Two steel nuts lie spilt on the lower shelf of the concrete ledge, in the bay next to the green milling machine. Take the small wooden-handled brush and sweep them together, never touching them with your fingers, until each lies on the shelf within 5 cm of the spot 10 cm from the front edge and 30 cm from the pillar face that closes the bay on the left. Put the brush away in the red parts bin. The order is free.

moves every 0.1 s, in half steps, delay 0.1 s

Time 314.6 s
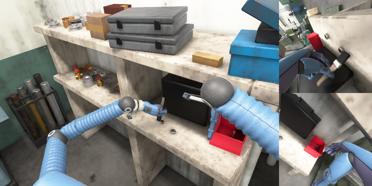C533 R562630380500600500571500571116t515473639i523611642m506611642r489611637e610613262 L515682478554542573424486564015t515473644i524442642m506444642r491464557e358698444

L523496483498518500500
L528496478498518502500
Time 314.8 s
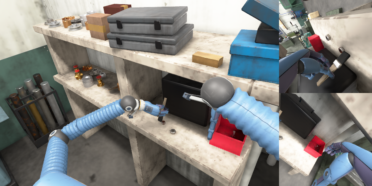C533 R562630380500600500571500571116t515473639i523611642m506611642r489611637e610612262 L518682477559543568429487569015t515473644i524442642m506444642r491464557e361699445

L535496469498512502500
L538496464497506505500
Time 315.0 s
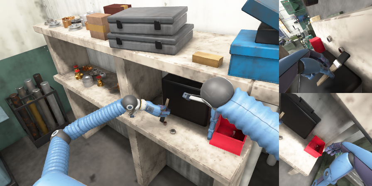C533 R562630380500600500571500571116t515473639i523611642m506611642r489611637e610612262 L521682475562543565433486573015t515473644i524442642m506444642r491464557e363699446

L534496465
L529496470496500503500
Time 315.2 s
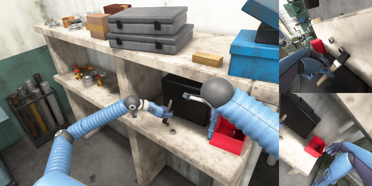C533 R562630380500600500571500571116t515473639i523611642m506611642r489611637e610612262 L526682470563545563435486575015t515473644i524442642m506444642r491464557e370701448

L522494475
L517494481498500502500
